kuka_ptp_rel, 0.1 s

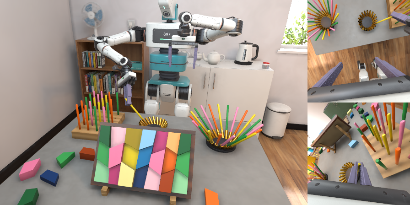R joints 80 40 -100 97 -140 42 -62, 632 -116 132, 67 27 -69, -34 -71 -61, 9. L joints 108 38 -88 106 -73 98 -110, 416 143 313, 0 0 -100, 0 -100 0, 128. Torso joints 377. Base. Camera 1652 271 598, -90 -21 -39, -24 97 1

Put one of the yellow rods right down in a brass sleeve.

R: PTP_REL {A1 -0.65, A2 -0.57, A3 0.12, A4 -0.49, A5 -0.89, A6 -0.02, A7 0.64}
R: GRIP(27.7)
